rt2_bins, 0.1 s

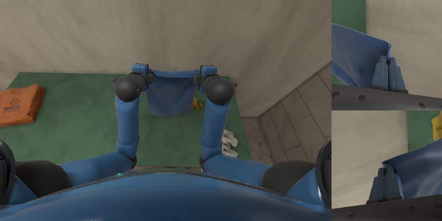R 533 -153 1321, 86 3 -51, -51 -2 -86, 3. L 539 80 1322, 85 -15 -51, 50 -9 86, 6. Base. Head 0 60. Camera 97 0 1749, 50 0 -87, 0 -100 0

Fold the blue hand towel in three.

0 128 128 130 128 127 127 255 130 129 130 128 127 128 236 128 128 128 128 128
